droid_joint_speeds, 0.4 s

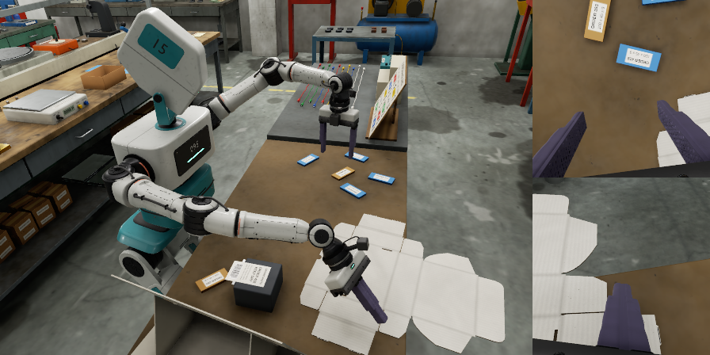R joints 92 14 -105 33 -103 49 -138, 815 -263 879, 65 -15 -74, -22 -98 0, 0. L joints 127 34 -125 67 -58 91 -74, 551 299 1003, 0 0 -100, 99 -13 0, 96. Torso joints 271. Base. Camera 842 -924 1700, -36 76 -54, 92 40 -5

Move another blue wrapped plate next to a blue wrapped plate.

[0.00, 0.00, 0.00, 0.01, 0.00, 0.00, 0.00, 1.00, -0.18, -0.01, -0.01, -0.14, -0.07, -0.10, 0.60, 0.25, -0.001, 0.000, 0.000, 0.000]
